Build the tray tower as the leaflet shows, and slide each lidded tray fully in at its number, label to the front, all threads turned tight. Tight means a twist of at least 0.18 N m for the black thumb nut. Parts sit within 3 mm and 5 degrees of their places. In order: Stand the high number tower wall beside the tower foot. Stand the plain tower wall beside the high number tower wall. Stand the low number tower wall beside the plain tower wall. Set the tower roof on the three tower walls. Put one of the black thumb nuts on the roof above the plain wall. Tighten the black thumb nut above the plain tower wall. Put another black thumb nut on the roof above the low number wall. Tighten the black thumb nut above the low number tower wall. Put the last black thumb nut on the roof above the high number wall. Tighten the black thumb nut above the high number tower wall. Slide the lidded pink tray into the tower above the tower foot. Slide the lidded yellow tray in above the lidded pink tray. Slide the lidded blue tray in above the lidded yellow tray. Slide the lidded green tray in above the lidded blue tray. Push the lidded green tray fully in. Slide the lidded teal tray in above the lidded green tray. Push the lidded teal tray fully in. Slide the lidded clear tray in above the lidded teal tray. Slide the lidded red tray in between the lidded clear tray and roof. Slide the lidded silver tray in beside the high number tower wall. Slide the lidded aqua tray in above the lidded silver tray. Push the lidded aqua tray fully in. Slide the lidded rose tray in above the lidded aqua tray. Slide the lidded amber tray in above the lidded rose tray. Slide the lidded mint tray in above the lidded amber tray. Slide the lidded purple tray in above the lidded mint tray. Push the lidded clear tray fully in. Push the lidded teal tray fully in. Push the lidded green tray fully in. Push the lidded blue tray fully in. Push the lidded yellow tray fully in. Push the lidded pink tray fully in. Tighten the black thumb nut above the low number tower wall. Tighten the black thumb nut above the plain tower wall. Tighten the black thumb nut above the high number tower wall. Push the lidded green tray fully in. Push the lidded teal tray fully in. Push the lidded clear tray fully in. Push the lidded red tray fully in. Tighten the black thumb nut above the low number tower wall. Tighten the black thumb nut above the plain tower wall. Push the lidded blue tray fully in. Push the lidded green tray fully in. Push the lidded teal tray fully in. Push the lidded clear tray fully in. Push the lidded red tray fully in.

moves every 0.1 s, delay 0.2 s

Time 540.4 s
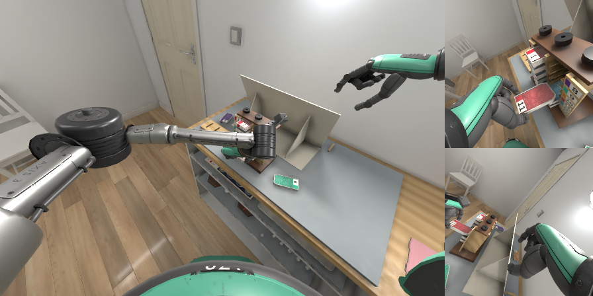C548 R584553344478594526440466572035t515512624i515581625m507544574r490540566l479539560e625519233 L514605337519597516570498429028t515483624i516425625m506455563r490458556l478459551e439550303 E500545

L506499506
L504499504
Lt503478495i502521495r500499500
hold
L500500500
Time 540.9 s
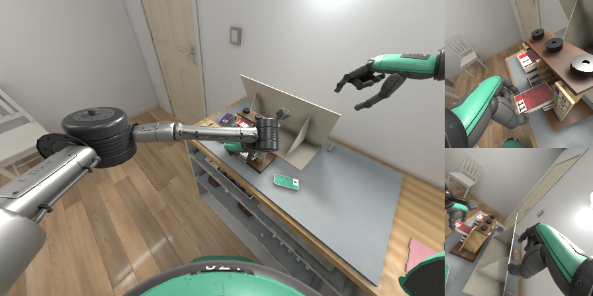C548 R584553344478594526440466572035t515512624i515581625m507544574r490540566l479539560e625519233 L517605341520597515570497429028t515483624i516425625m506455563r490458556l478459551e442550303 E500545

hold
L501500501
L503500503
L506500506
L509500509
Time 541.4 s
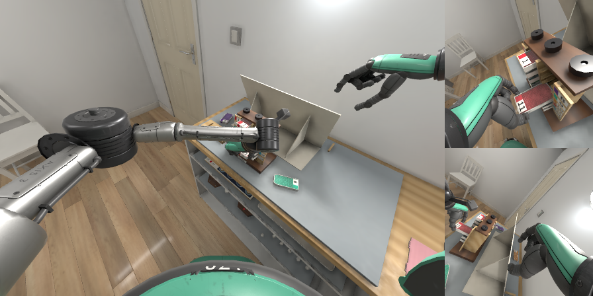C548 R584553344478594526440466572035t515512624i515581625m507544574r490540566l479539560e625519233 L517605341520597515570497429027t516482624i515425625m506455563r490457556l478459551e442550303 E500545

L511500511
L510500510
L507501507t501484497i501516497
Lt500495499i500506499e503496500
Lt500501500i500499500
